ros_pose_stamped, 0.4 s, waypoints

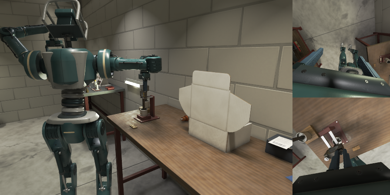R 194 -454 243, -1 1 -100, -97 -25 0, 12. L 390 243 488, 0 0 -100, 0 -100 0, 110. Base. Camera -1109 -430 516, 97 -2 -25, -3 -100 -2
right_pose: {position: {x: 0.1943, y: -0.4543, z: 0.2429}, orientation: {x: -0.791, y: 0.612, z: 0.005, w: 0.002}}
right_gripper: {position: 0.0122}
left_pose: {position: {x: 0.3896, y: 0.2434, z: 0.4882}, orientation: {x: 1.000, y: 0.001, z: 0.000, w: 0.000}}
left_gripper: {position: 0.1100}
base: {forward: 0.0000, left: 0.0000, turn_left: 0.000}

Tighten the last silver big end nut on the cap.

right_pose: {position: {x: 0.1943, y: -0.4543, z: 0.2428}, orientation: {x: -0.431, y: 0.902, z: 0.005, w: -0.001}}
right_gripper: {position: 0.0073}
left_pose: {position: {x: 0.3893, y: 0.2431, z: 0.4887}, orientation: {x: 1.000, y: 0.001, z: 0.000, w: 0.000}}
base: {forward: -0.0001, left: -0.0001, turn_left: 0.000}
